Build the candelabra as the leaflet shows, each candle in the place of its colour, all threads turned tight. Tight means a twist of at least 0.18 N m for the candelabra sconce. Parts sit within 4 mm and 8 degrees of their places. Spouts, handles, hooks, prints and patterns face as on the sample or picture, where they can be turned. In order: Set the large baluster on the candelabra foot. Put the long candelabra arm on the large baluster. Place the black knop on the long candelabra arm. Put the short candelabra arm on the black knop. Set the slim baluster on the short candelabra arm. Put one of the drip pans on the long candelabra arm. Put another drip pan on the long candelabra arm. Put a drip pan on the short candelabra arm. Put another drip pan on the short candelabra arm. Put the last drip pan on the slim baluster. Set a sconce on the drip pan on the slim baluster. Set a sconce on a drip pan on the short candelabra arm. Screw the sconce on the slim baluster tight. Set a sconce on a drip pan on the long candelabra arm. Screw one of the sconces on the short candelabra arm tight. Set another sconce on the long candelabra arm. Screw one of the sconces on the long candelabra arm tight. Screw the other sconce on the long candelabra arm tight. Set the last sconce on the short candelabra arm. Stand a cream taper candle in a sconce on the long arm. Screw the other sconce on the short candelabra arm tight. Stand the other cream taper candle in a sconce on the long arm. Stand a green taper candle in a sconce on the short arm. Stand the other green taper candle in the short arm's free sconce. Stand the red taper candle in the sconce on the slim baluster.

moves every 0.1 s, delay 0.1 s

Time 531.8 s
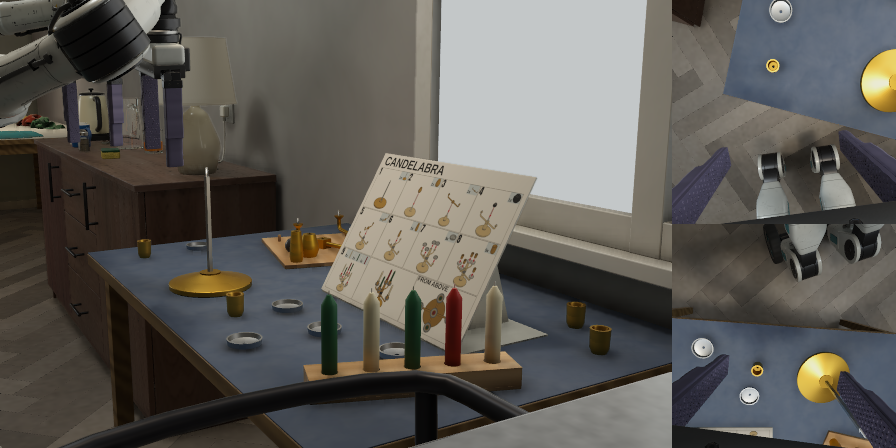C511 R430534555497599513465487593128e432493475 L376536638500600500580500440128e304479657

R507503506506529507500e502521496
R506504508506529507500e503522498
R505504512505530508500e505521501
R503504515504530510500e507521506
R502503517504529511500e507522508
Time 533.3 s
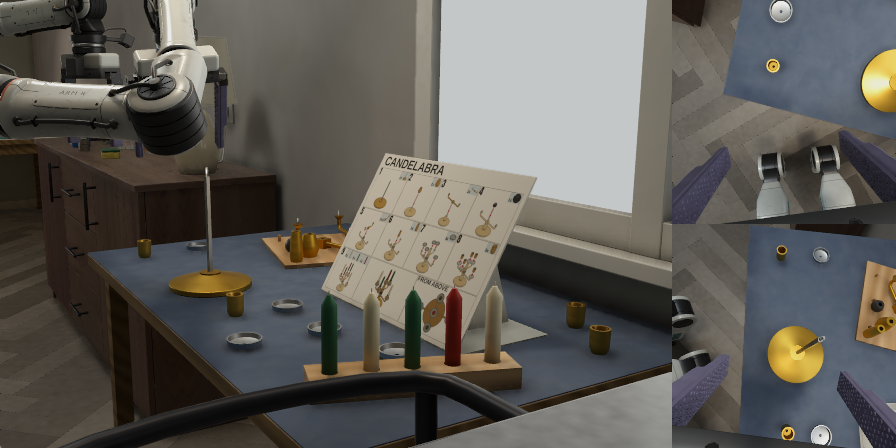C511 R429534586493592538595495530128e445513499 L376536638500600500580500440128e304479657

R495492519500518503500e506489520
R496492517499517502500e504488518 Le500499500
R496493514500515502500e502486515
R497493511500513502500e502490511
R498494510500511501500e501489511
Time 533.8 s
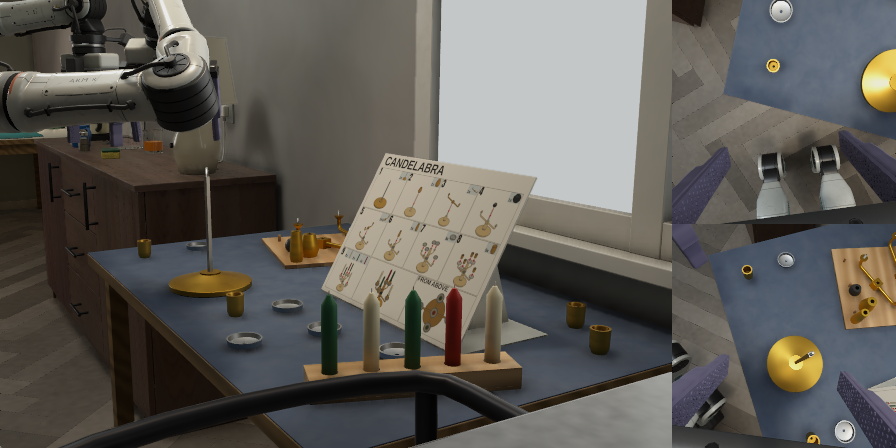C511 R427529595500592538600500499128e447506508 L376536638500600500580500440128e304479657

R498495508500510500500e501490508
R498496506501508500500e500493506
R499497504501505500500e500495503
R500498502500503500500e500497503
hold
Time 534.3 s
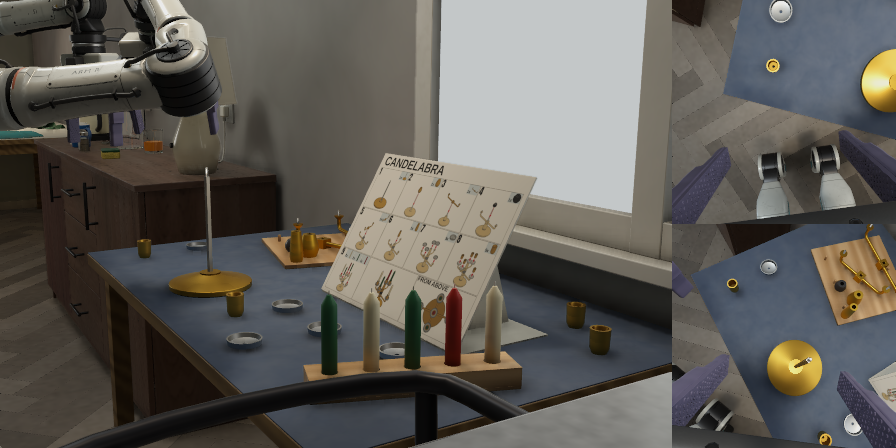C511 R426527598505592538599500486128e447502512 L376536638500600500580500440128e304479657

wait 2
B500500499
B500500495
B500500488
R500500500 B500500480
B500500473
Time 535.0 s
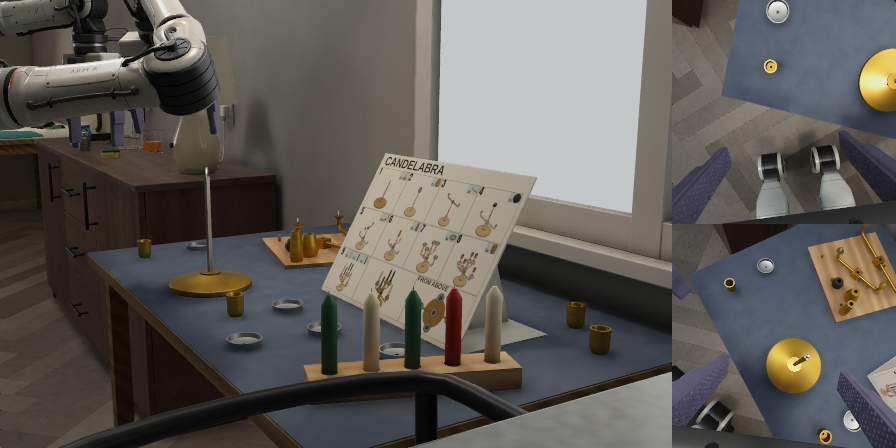C511 R427527595506592538599500483128e446502507 L378536636500600500579500438128e308479657

B500500467
R500500499 L501500499 B500500461
B500500455
B500500449
B500500443
